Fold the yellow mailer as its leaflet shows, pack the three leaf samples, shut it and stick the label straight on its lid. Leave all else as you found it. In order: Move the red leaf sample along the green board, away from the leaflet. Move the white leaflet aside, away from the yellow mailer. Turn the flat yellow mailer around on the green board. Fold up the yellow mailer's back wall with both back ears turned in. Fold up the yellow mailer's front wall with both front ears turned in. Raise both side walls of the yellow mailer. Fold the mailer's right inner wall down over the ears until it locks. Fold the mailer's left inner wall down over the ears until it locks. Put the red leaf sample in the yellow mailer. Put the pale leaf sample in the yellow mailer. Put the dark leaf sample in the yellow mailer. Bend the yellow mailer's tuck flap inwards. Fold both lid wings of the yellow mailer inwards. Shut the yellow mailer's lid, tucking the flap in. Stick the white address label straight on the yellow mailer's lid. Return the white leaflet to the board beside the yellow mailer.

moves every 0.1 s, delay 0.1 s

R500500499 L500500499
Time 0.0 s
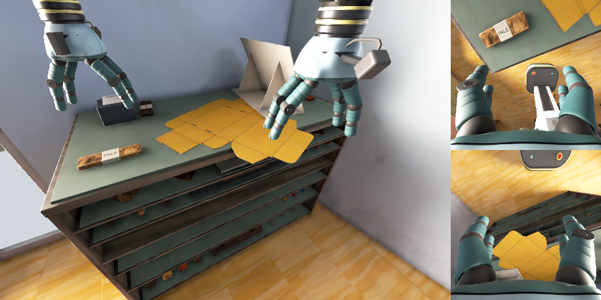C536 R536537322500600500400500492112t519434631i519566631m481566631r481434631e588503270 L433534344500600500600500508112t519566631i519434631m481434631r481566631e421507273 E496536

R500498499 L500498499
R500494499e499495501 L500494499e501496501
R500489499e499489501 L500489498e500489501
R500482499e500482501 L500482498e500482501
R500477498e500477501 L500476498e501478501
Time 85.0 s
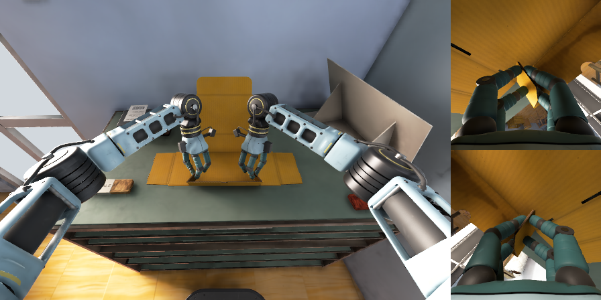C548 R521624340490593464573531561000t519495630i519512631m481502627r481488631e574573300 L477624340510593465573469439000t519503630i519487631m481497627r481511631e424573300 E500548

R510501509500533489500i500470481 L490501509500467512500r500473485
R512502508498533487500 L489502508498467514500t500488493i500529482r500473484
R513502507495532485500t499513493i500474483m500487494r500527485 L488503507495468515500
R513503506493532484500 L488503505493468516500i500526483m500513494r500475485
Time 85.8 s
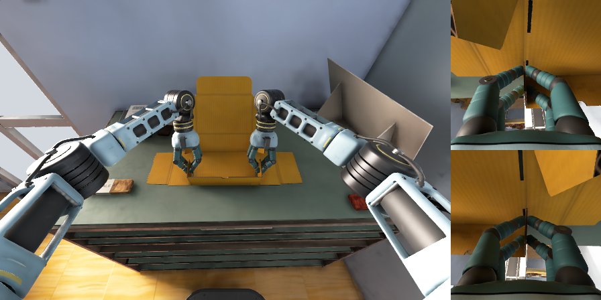C548 R530625345494591459600503494000t519494630i519508630m481506630r481493630e572571301 L469625345506591459600496507000t519504630i519491630m481493630r481506630e427571300 E500548

R508502499494518499500 L493501499494481501500m500519491r500479487
Ri500474483m500480489r500522487
hold
hold
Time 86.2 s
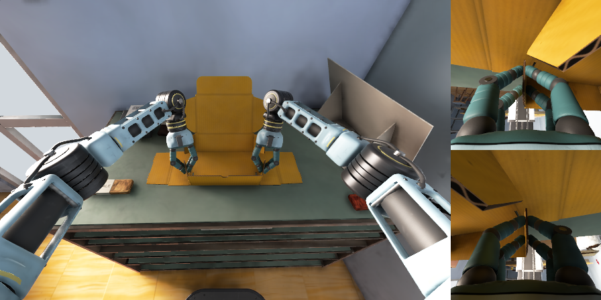C548 R532626345487588454597501474000t519494630i519507630m481507631r481493630e573572300 L466626344514588454596499528000t519504630i519491630m481492631r481505630e426572300 E500548

hold
Rt500506498i500486493m500489496r500511495 Lt500494497i500514493m500510496r500489494
Rt500501500i500501500m500500501r500501500 Lt500499500i500501500m500501500r500501500
Rt500498500i500502500m500502500r500498500 Lt500502500i500498500m500498500r500502500
Rt500496500i500504500m500504500r500496500 Lt500504500i500496500m500496500r500504500
R500500498500501500500t500491500i500507500m500508499r500492500 Lt500510500i500492499m500492499r500509500
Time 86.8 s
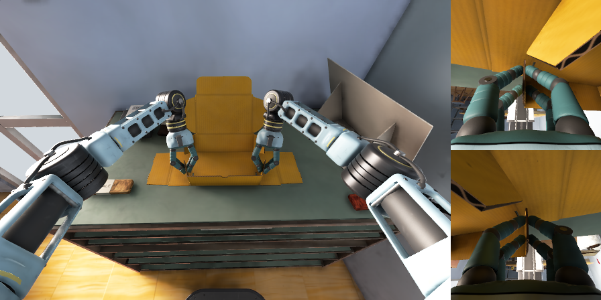C548 R532625345487588455596501474001t519493630i519510631m481509632r481492631e573572301 L466626344514588455596499528000t519506630i519489631m481490631r481507631e426572300 E500548

Rt500491501i500507500m500509499 Lt500511501i500492500m500492500
Ri500504500m500506500r500494500 Lt500507501i500497500m500496500r500507501
Ri500502500
hold
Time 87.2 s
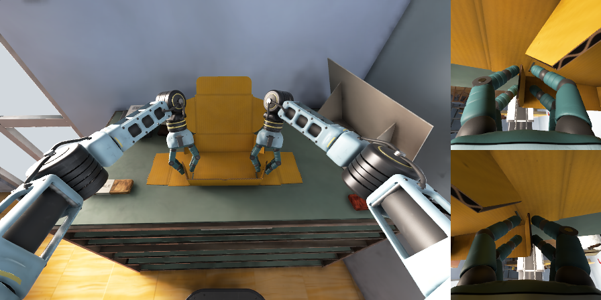C548 R532626345486588455596501473016t519484631i519516631m481517631r481485631e573572300 L466626344514588455596499528018t519516631i519482631m481483631r481515631e426572300 E500548

Lr500501500
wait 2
R503483507t500496500i500504500m500503500r500496500 L496483507t500504500i500496500m500496500r500504500
R507469515500502499500 L493469515500498501500
R511466517500511497500m500503500 L488466517500489503500m500497500
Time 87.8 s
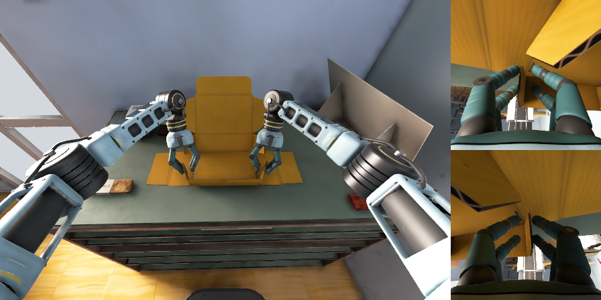C548 R532625345486588454596501473019t519482631i519518631m481518631r481482631e572571301 L466625345514588455596499529019t519518631i519483631m481482631r481517631e426571300 E500548

R514475513500522494500 L485475512500477506500
R517487507499534491500 L483487506499466509500
R518496503498541490500 L481496502498458510500
R520502501496545490500 L480503500496454510500
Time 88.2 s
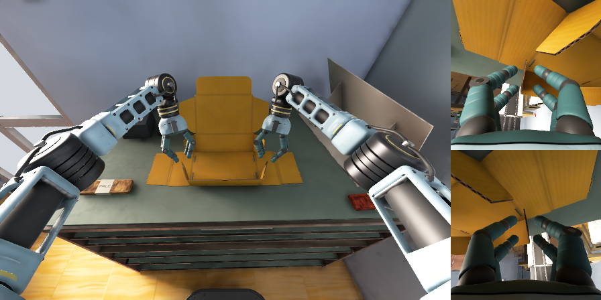C548 R536615351482589458588496453025t519479631i519521631m481521631r481479631e573566302 L462616350519589458587505548025t519521631i519479631m481479631r481520631e425566301 E500548

R521505500495547490500 L479505499495453509500
R521506500493547491500 L479507499493453508500e474512486
R521507499492548492500 L479506499492452508500
R521507499491547493500e524511485 L479507498491452507500
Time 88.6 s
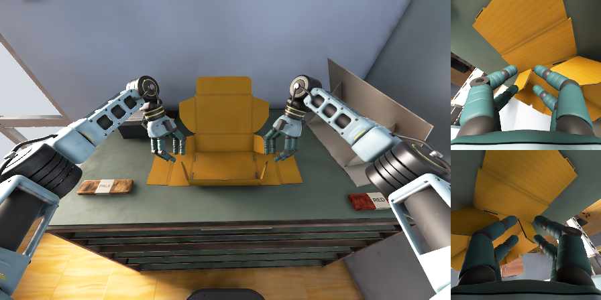C548 R543617352472589465551483415025t519479631i519521631m481521631r481479631e584569298 L455617351529590466549516586025t519521631i519479631m481479631r481521631e414570297 E500548

R520507499490547494500 L479507498490452506500
R520507499489547496500 L479507498489453504500
R520507500488547497500 L479507499488453503500
R521507500486547498500 L480507499486453501500
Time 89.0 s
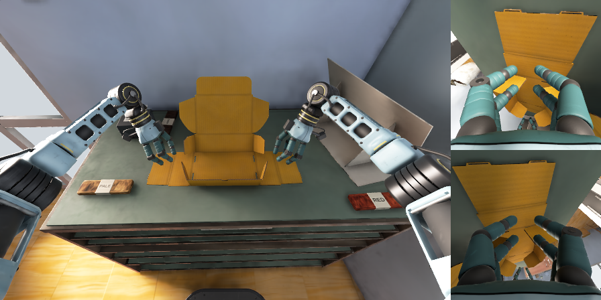C548 R550619352461589474498471404025t519479631i519521631m481521631r481479631e593572292 L448620351539589476495528596025t519521631i519479631m481479631r481521631e405573291 E500548

R521507500485546499500 L480507498485453500500
R521507499484546500500 L479506498484454499500
R520507500483545501500 L479506498483454499500
R520507500482545502500 L479507498482455497500
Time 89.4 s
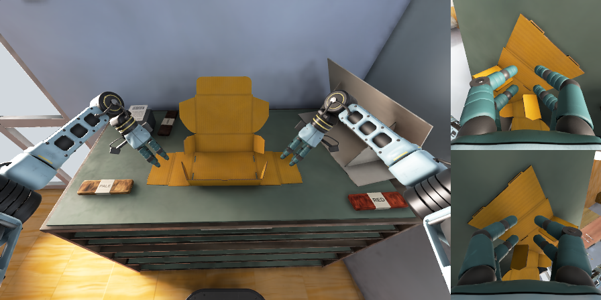C548 R556622353451586484449457425025t519479631i519521631m481521631r481479631e600575287 L442622351549586486447543573025t519521631i519479631m481479631r481521631e397575284 E500548

R521507500481544503500 L479507499481455496500
R521507500480544504500 L479507499480456495500
R520506499480541505500 L481507499480459494500
R514505499486529504500 L486505499486471495500
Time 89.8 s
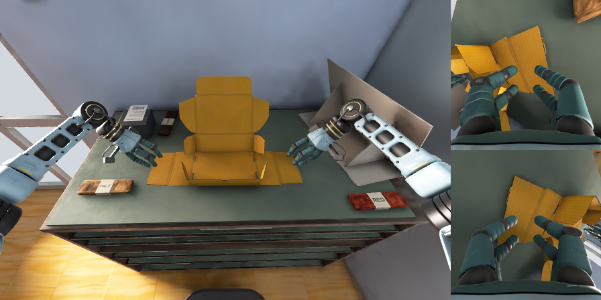C548 R563624354442582494423443471025t519479631i519521631m481521631r481479631e605576281 L435624352558582496422557526025t519521631i519479631m481479631r481521631e392576278 E500548

R507502499492516502500 L493502499492484497500
hold
hold
hold
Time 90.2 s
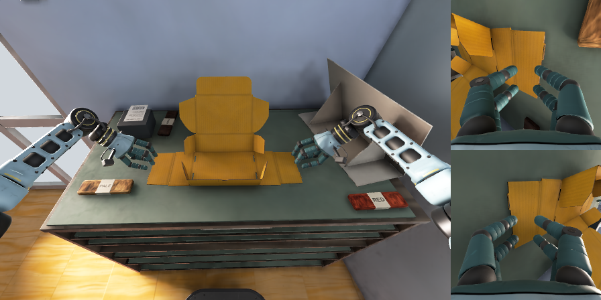C548 R567626354439579499421439499025t519479631i519521631m481521631r481479631e608577278 L431626352562579501421562498025t519521631i519479631m481479631r481521631e390577275 E500548

hold
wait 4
R499507499501500501500 L501507498501501500500
R498515498 L503515498
R498516498 L503516498501501500500
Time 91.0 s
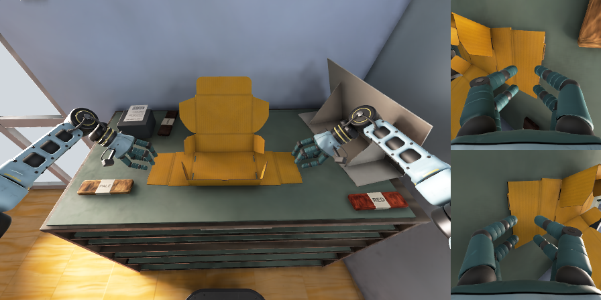C548 R567626354439579499421439499025t519479631i519521631m481521631r481479631e608577278 L431626352562579501421562498025t519521631i519479631m481479631r481521631e390577275 E500548

R497512498501499500500 L504512499
R494506499 L506505499
R491502498 L509502499
R492500498 L508500499
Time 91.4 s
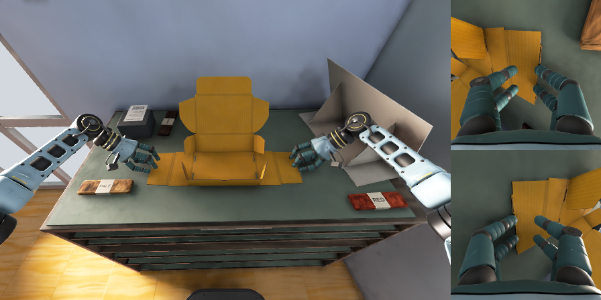C548 R565631354438579499421438498025t519479631i519521631m481521631r481479631e607579278 L433631352562579501421562499025t519521631i519479631m481479631r481521631e391579275 E500548

Rr500501501
Rt500503500i500497500m500496499r500504500 Lt499499500
Rt500506499i500492498m500491498r500509498
Lt500497499i500503499m500504499r500495499
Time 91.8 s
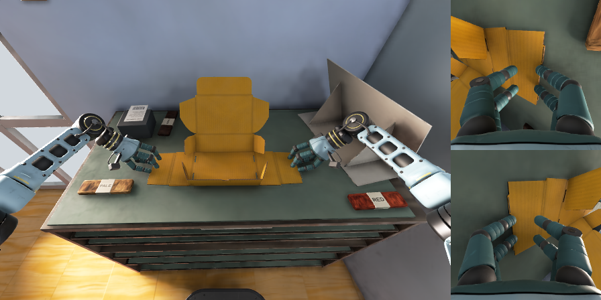C548 R564630354439579499421439498027t519478631i519520631m481520631r481477631e607579279 L434630352561579501421561499027t519523631i519479631m481479631r481523631e391579276 E500548

Rm500494498 Lt500494498i500508497m500509497r500490497
R494498500 L504499499i500508498
R494493499t500504499i500501500m500501500r500506499 L505495499
R493488499t500503499i500503501m500503501r500504499 L506488499i500502500m500502500
